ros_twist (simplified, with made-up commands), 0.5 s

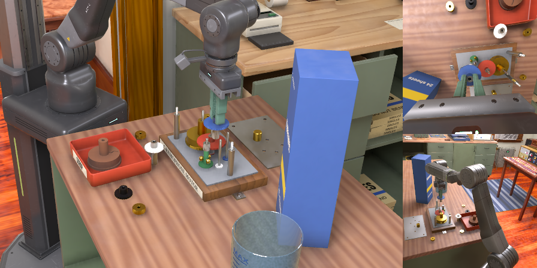R 668 -89 172, 0 0 -100, -89 45 0, 15. Base. Camera 1363 -1047 850, -52 68 -52, 78 63 3

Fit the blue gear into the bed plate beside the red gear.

twist: {linear: {x: -0.005, y: 0.089, z: -0.007}, angular: {x: 0.00, y: 0.00, z: 0.00}}
gripper: {position: 0.000}
cmd_vel: {linear: {x: 0.000, y: 0.000}, angular: {z: 0.000}}
